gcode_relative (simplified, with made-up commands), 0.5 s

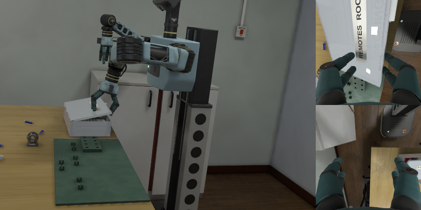R 272 -420 272, 0 0 -100, 0 100 0, 112, tips 19 -66 131, 19 66 131, -19 66 131, -19 -66 131. L 352 57 111, 23 1 -97, -97 -2 -23, 60, tips 18 38 131, 19 -38 131, -19 -38 131, -19 38 131. Base. Camera 623 1634 525, -31 -92 -23, -95 29 10

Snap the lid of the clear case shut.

T2 G91 G1 X-26.2 Y-36.8 Z-1.5 A-0.1 B6.4 C0.0 S60.1
